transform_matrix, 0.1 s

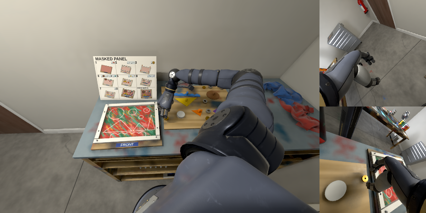R 370 -393 946, 1 0 -100, -28 96 -1, 38, tips 15 20 124, 23 73 126, 6 73 126, -10 40 66, -21 39 60. L 541 403 1183, -7 -3 -100, -85 -52 8, 52, tips 15 -13 124, 24 -80 125, 6 -80 125, -10 -40 66, -21 -40 59. Base. Head -46 49. Camera 104 -56 1497, 46 -47 -75, -72 -70 0
right matrix: -0.961 -0.275 0.009 0.370 -0.275 0.961 -0.004 -0.393 -0.008 -0.006 -1.000 0.946; gripper: 0.038; thumb: 0.015 0.020 0.124; index: 0.023 0.073 0.126; middle: 0.006 0.073 0.126; ring: -0.010 0.040 0.066; little: -0.021 0.039 0.060
left matrix: 0.524 -0.849 -0.068 0.541 -0.852 -0.523 -0.032 0.403 -0.009 0.075 -0.997 1.183; gripper: 0.052; thumb: 0.015 -0.013 0.124; index: 0.024 -0.080 0.125; middle: 0.006 -0.080 0.125; ring: -0.010 -0.040 0.066; little: -0.021 -0.040 0.059
base: 0.000 0.000 0.000
head: -0.802 0.855

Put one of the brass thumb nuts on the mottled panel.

right matrix: -0.961 -0.276 0.009 0.370 -0.276 0.961 -0.004 -0.392 -0.007 -0.007 -1.000 0.946; thumb: 0.015 0.020 0.125; middle: 0.006 0.073 0.125; ring: -0.010 0.040 0.065
left matrix: 0.523 -0.849 -0.069 0.542 -0.852 -0.523 -0.032 0.403 -0.009 0.075 -0.997 1.183; index: 0.024 -0.081 0.125; ring: -0.010 -0.040 0.065
head: -0.800 0.855
